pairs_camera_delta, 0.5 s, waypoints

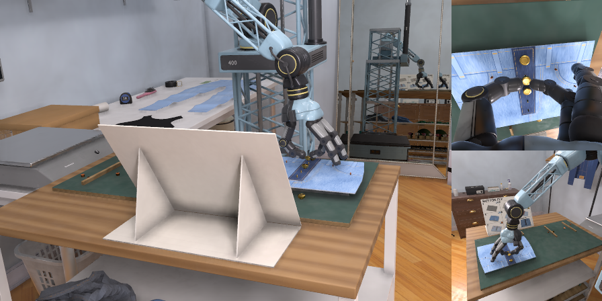R 240 19 1474, 19 96 21, 83 -4 -56, 11, tips 0 -19 158, 30 95 176, 0 15 160, -30 95 176. Base. Camera 520, -7 -95 -29

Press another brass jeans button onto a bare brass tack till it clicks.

position x=+0 y=+6 z=+2 rotation rx=+0.1 ry=+0.0 rz=+0.0 grip=-11 thumb thumb_x=+0 thumb_y=+5 thumb_z=-3 index index_x=+0 index_y=+0 index_z=+0 middle middle_x=+0 middle_y=-9 middle_z=-5 ring ring_x=+0 ring_y=+1 ring_z=+0 | base forward=+0 left=+0 turn_left=+0.0
